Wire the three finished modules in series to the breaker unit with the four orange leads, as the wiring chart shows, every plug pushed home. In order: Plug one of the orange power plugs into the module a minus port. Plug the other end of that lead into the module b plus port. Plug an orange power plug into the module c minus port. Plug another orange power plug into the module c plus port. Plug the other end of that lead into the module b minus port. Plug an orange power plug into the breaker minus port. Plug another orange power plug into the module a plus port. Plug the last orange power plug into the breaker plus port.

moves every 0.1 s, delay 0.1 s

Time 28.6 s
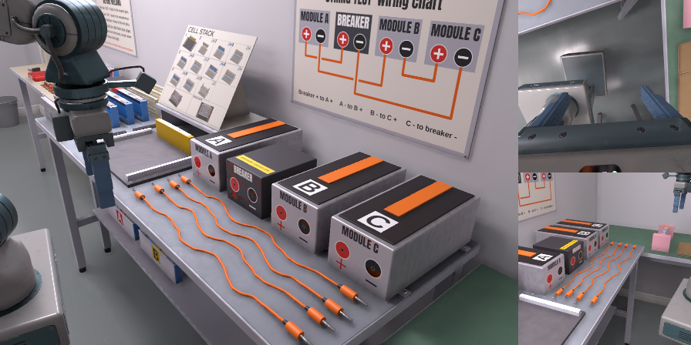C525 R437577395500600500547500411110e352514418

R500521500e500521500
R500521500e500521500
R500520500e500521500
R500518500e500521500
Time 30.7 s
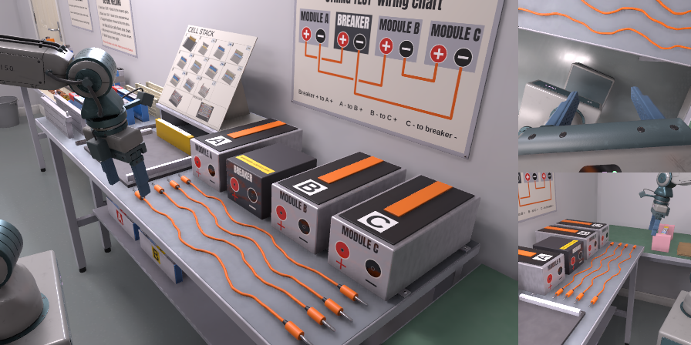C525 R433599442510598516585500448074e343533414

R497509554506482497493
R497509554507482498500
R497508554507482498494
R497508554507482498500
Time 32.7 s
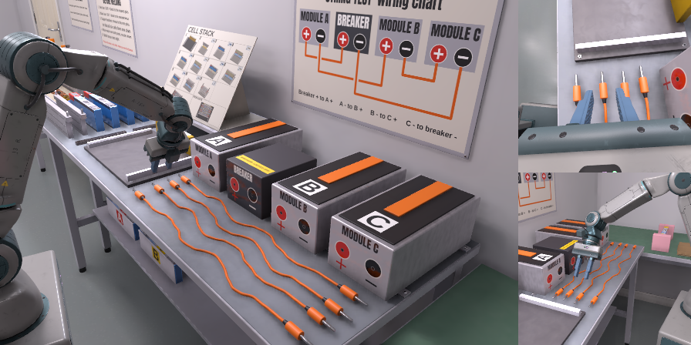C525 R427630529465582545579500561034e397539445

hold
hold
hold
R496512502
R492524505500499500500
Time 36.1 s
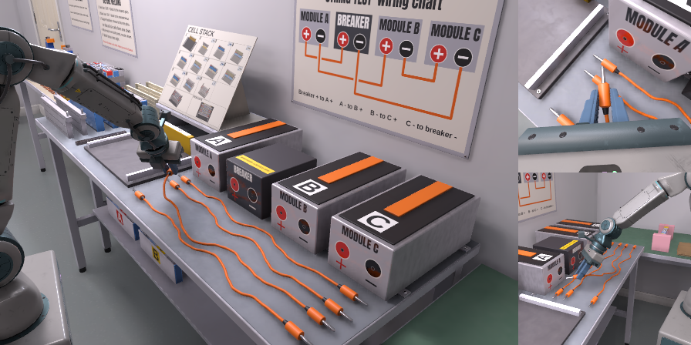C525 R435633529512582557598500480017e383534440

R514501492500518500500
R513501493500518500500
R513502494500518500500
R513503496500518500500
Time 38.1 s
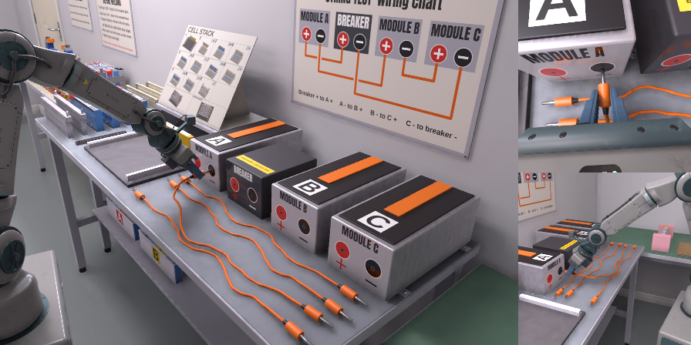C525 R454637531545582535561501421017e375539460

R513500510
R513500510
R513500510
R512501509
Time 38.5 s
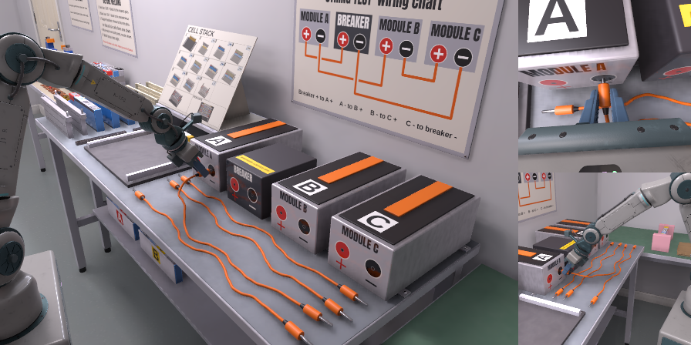C525 R459637535544583535561501421017e379542464

R507500506
hold
R505500504
R502500502
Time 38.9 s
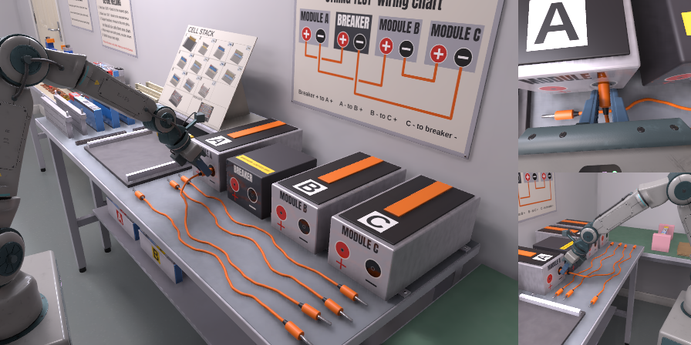C525 R459637535544583534561500421017e379542464

R500500500
R499500499
hold
R499500499
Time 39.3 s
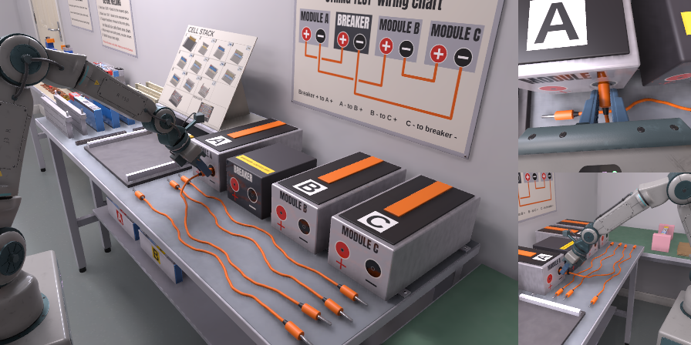C525 R459637535545582535561501421017e379541463

hold
hold
R500500499500500500517
R500499499
R497489495500501501500
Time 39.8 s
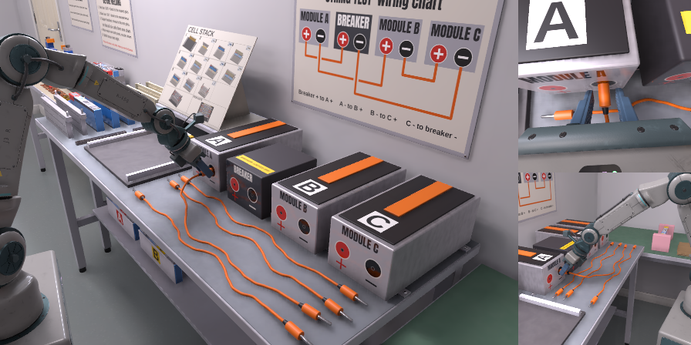C525 R459637535545582535561501421034e379541463

R493479488500503501500
R490475474500507500500
R491477461500511499500
R497481452500515500500
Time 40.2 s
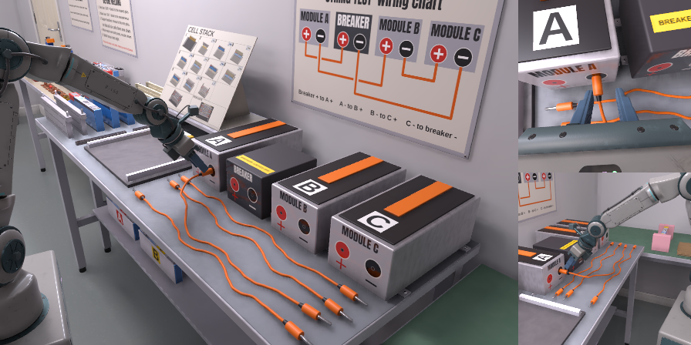C525 R456629527547582532555501417034e374538457

R505484448500517500500
R514490448500517500500
R521494449499517500500
R526498450499517500500
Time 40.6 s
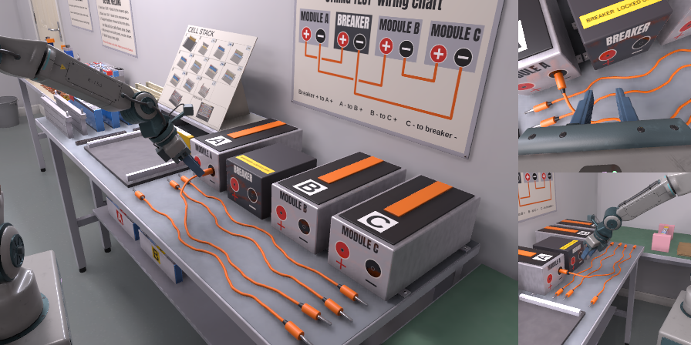C525 R459623505553582521534501406034e368533445

R528500451499516500500
R529500451500516500500
R529500452500516500500
R528500452499516500500
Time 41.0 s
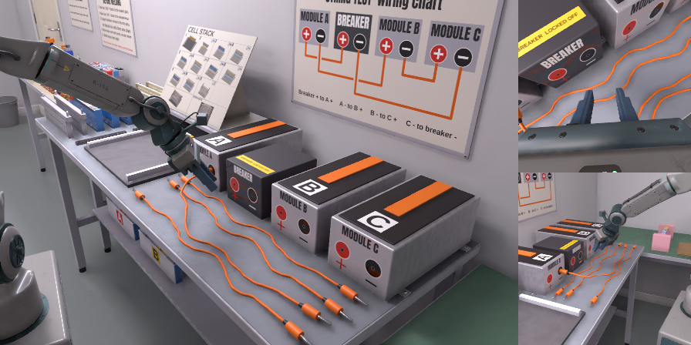C525 R471623484556582507511501401034e370533443

R528500453499516500500e508504513
R529500453500515500500e511505515
R528500452500515500500e515505514
R528500452499515499500e518506513
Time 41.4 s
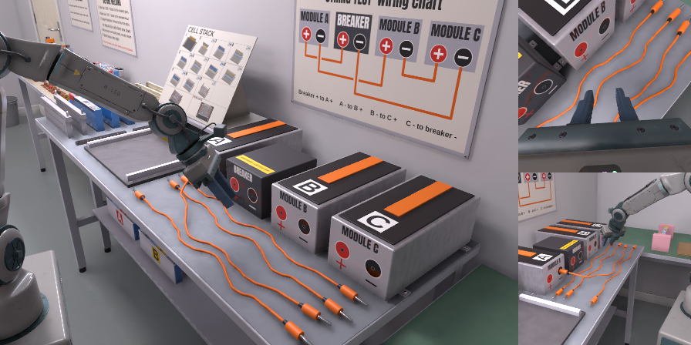C525 R483623464556583494488501401034e374534447

R528500453499515499500
R528500454500516500500
R528500453500516500500
R528501453499515500500
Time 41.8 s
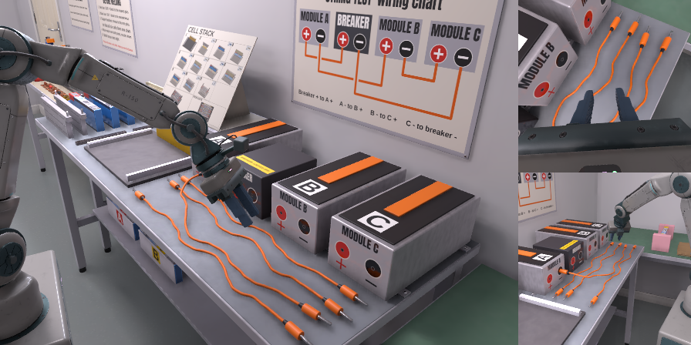C525 R495623444553582481465501406034e383537452

R528502453499515500500
R528507454500516500500
R528512456500516500500
R527518460500515499500
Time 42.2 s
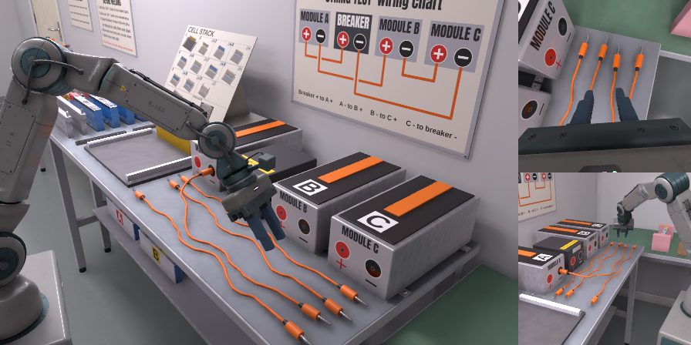C525 R507625424547583468444500417034e397543456

R525521464500514499500
R520521471499512500500
R515519479499509500500
R508511490500505499500
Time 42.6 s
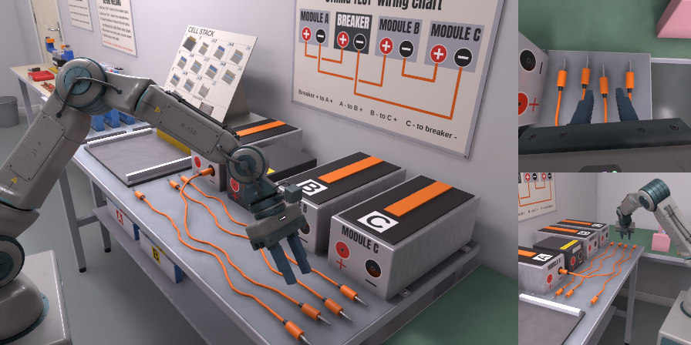C525 R517634410539582459429499430034e414553458

R503503497
R500499500
hold
R500502500
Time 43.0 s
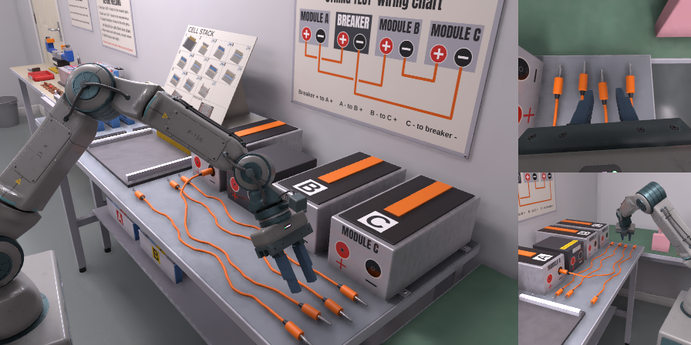C525 R519636408539582458427500432034e418556459

R503509498500499500500
R507517496500498500500
R508524495500497500500
R506526496
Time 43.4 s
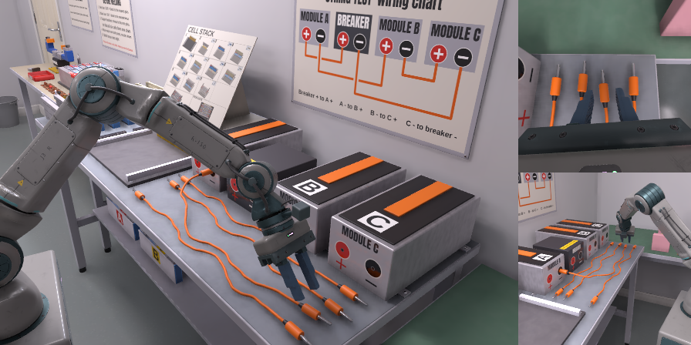C525 R521641407540582459428500430034e420557458

R503523498500499500500
R501518500
R500509500
hold
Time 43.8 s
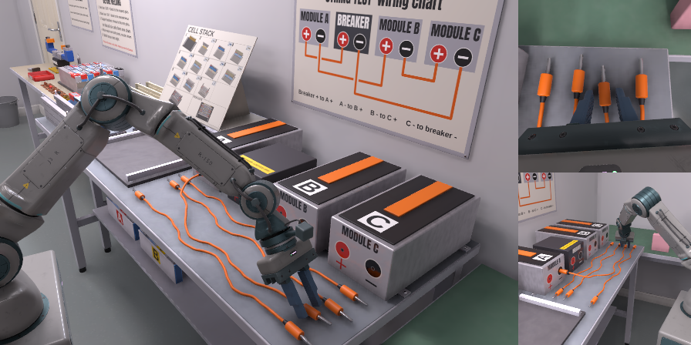C525 R522649406540582460430500429034e425561458

hold
R500500500500500500466
hold
hold
hold
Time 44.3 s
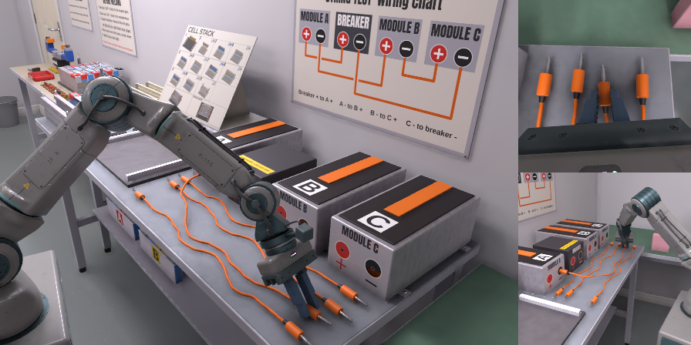C525 R522650406540582460430500429017e425562458

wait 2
R499487501500497500500
R498474502500494500500
R495463504500489500500
R494458507500485500500
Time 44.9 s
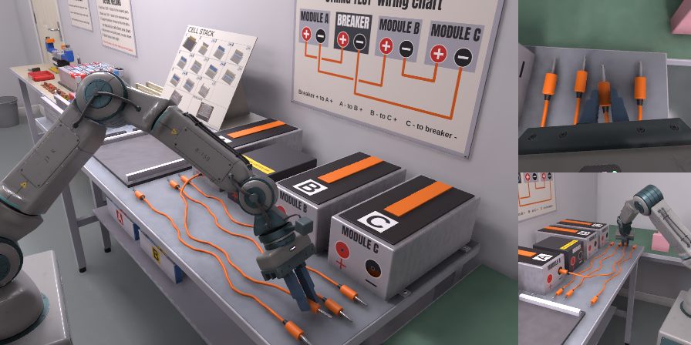C525 R522644407542582462433500426017e422558456

R493455510500483500500
R492456512500482500500
R491460517500482500500
R489464522500482500500
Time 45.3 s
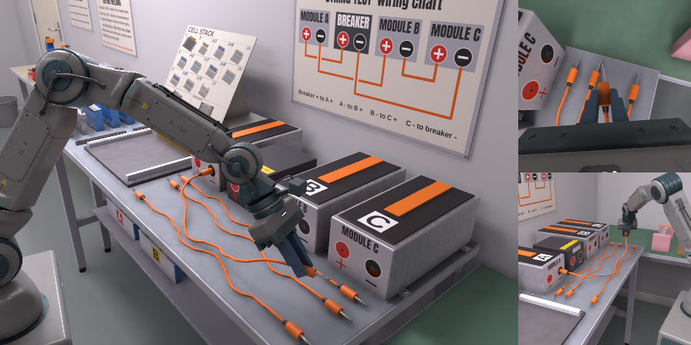C525 R519626411551582473453500412017e410545446

R488468528500482501500
R486471532500482501500
R484477535500483500500
R482483536500482500500
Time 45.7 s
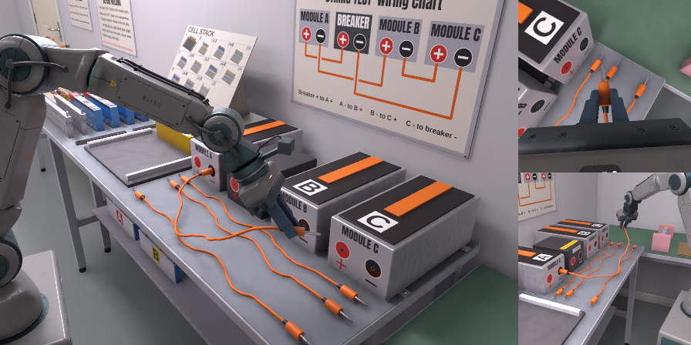C525 R513612422556582487478500402017e397537437

R480491537500482500500
R478499535500482501500
R477508535500482501500
R477516534501482500500
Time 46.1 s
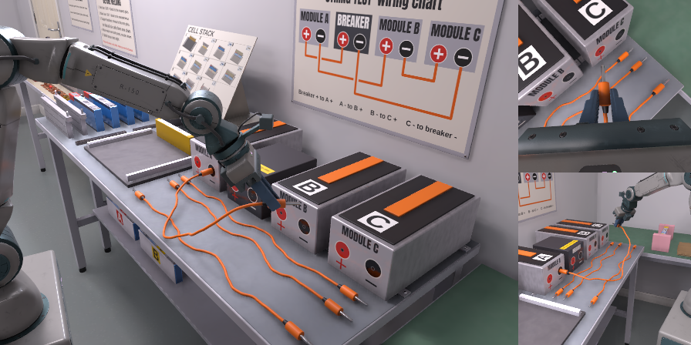C525 R505607438557582502505499400017e387533432

R478523532501482500500
R480527529500482500500
R486532527500482501500
R491537524500482501500
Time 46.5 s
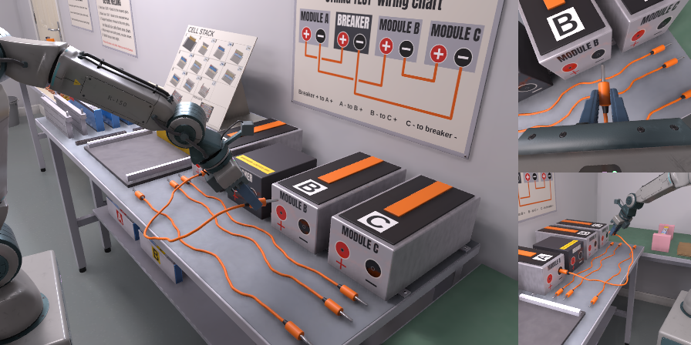C525 R495616452555582517531499405017e384532429

R497539522500483500500
R502536520500483500500
R507528517500486500500e528509506
R510518513500489500500
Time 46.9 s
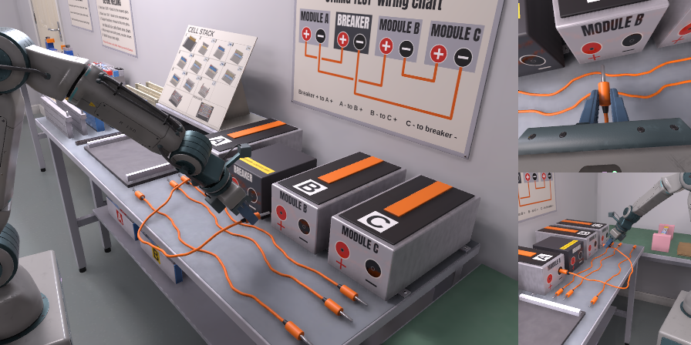C525 R493632461548582530554499416017e393535431

R507508508
hold
hold
hold
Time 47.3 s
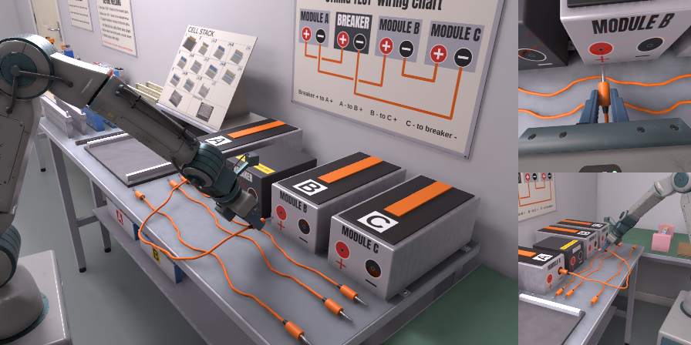C525 R496637465545582535562499421017e400537432

hold
R506499505501499500500
R511498510
R512499510
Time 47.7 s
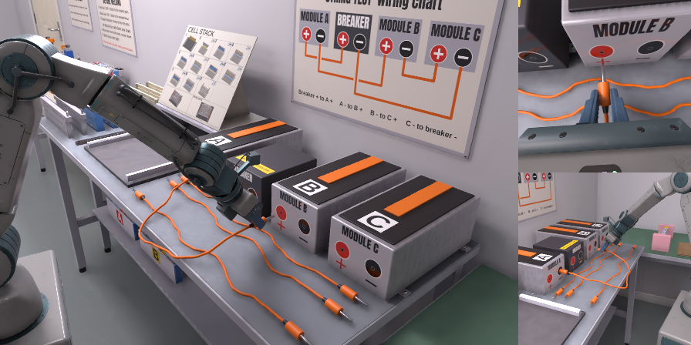C525 R498637466545582536562500422017e401538432

R509499508
R508500506
R509500507
R510500509
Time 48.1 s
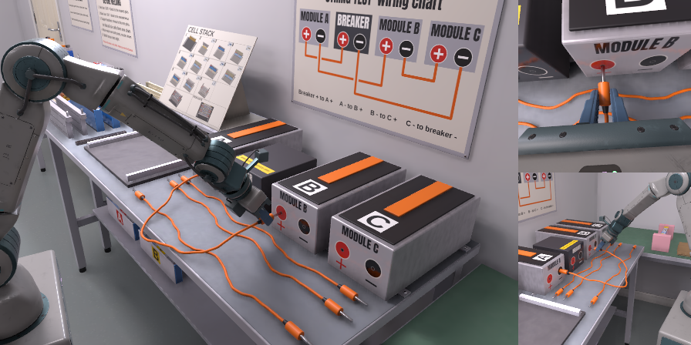C525 R502636470545582536562500422017e404539435

R512500510
R512500510
R512500510
R513500510
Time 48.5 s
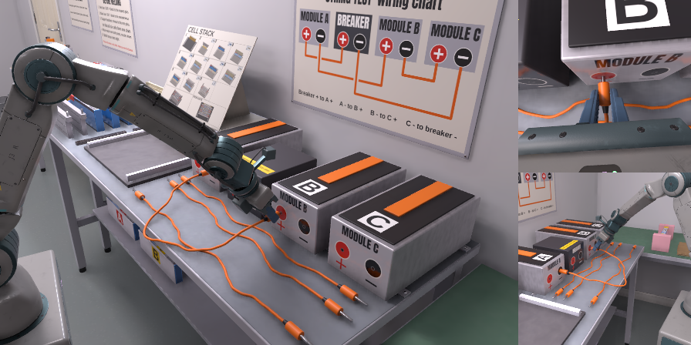C525 R506636472544583536563500422017e408542438

R513500511
hold
hold
R504500504
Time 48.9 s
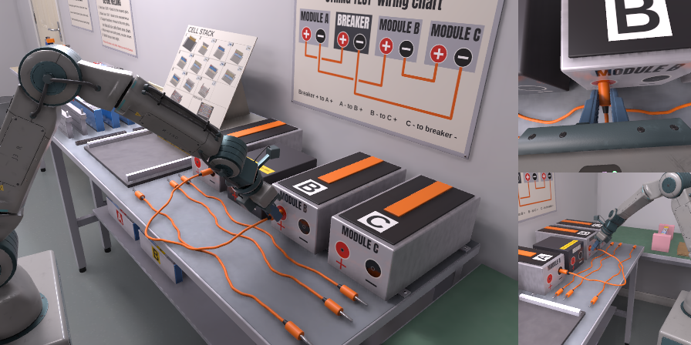C525 R507636474544583535562500422017e409543439

R502500502
R500500500
R498500499
hold
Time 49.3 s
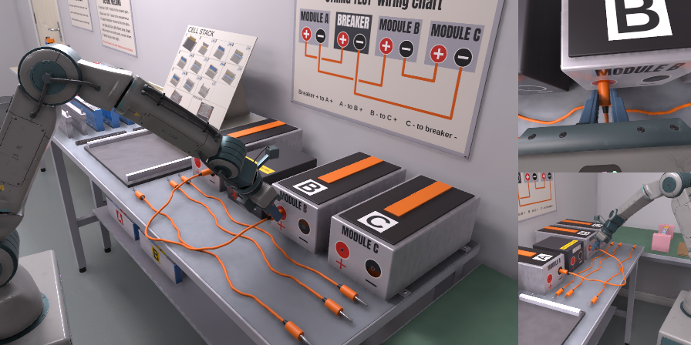C525 R507637474545582536562500422017e408542438

hold
R499500500500499500517
R499498499500500500500
R496489495500502500500
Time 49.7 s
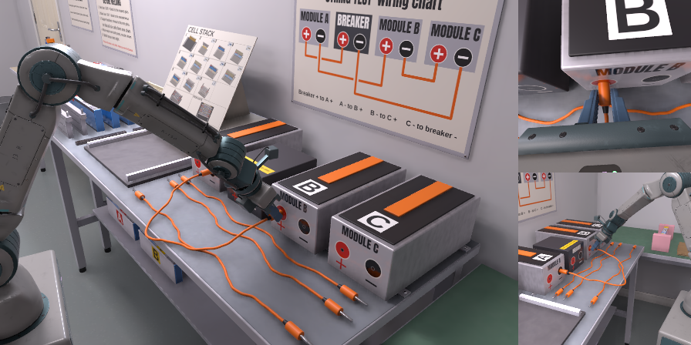C525 R507637474545582536563500422033e408542438

R493480488501504501500
R492477478502509501500
R494480469502515501500
R496483467502518501500
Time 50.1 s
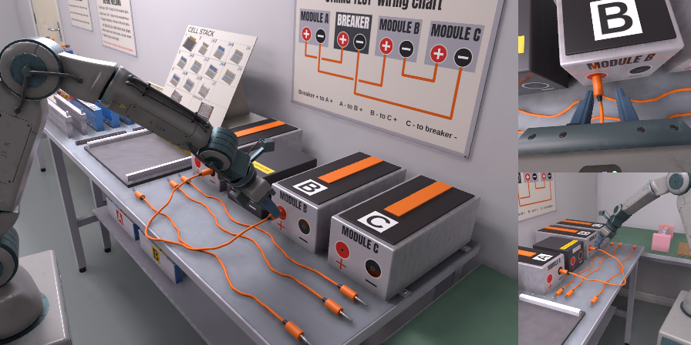C525 R505629467548582533554502416034e402539436

R500486466502518501500
R505490467502518501500
R511492468502518501500
R516494469502518501500
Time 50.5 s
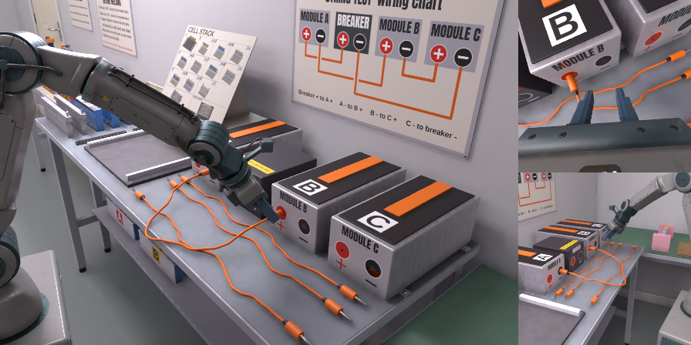C525 R505623452554581521529505405034e396536435

R519497469502518501500
R522499469502518500500
R524501471502518500500
R526503473503518500500
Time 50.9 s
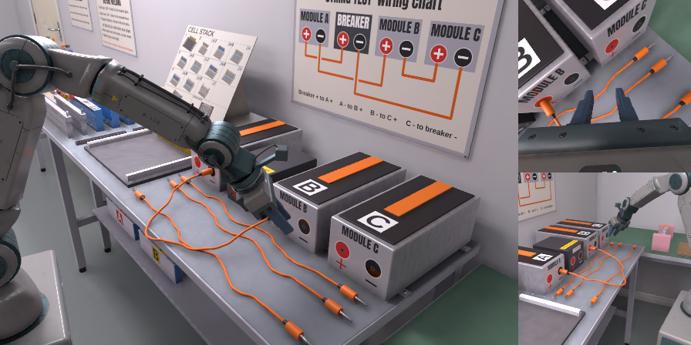C525 R514622439557582509503509400034e400538437

R527505475503518499500e523516517
R527509475502518499500
R526511478502518499500
R527514479502518499500
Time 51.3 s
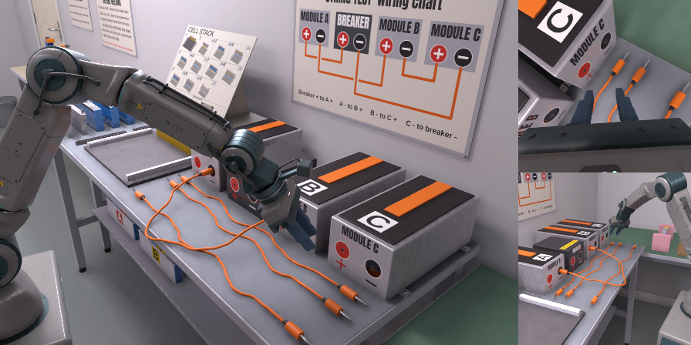C525 R526625428558581497476513404034e410545444

R527517482502518499500
R525518485502516499500
R521516488502514499500
R512510492501508499500
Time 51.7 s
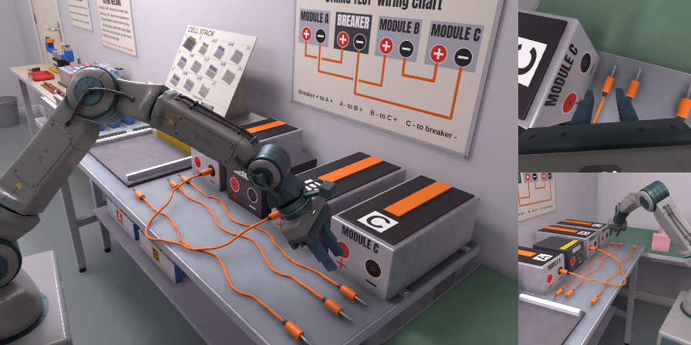C525 R537632421556581485453516413034e422555451

R504504498500503499500
hold
hold
R504509499498503501500
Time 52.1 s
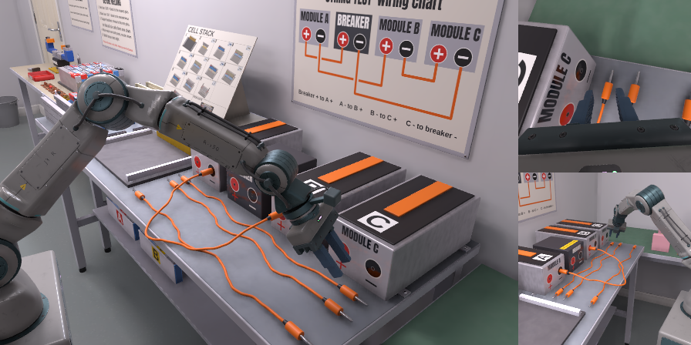C525 R539634420556581482449517416034e426559453

R507519498497506501500
R509527499497506501500
R508527499498506501500
R505523500
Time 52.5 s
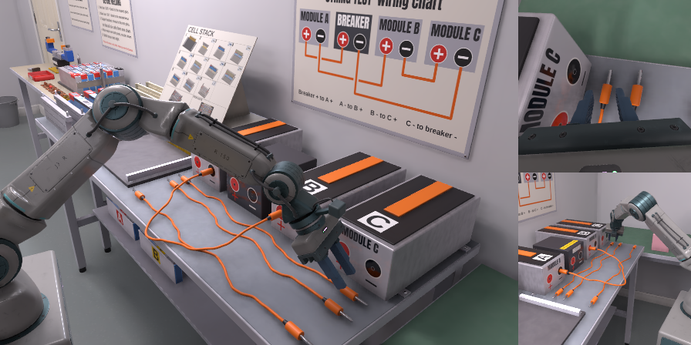C525 R542644419553581474441513420034e431569458

R502518501499501500489
R499509499499500501500
R498504499497500502500
R498501498496500503500
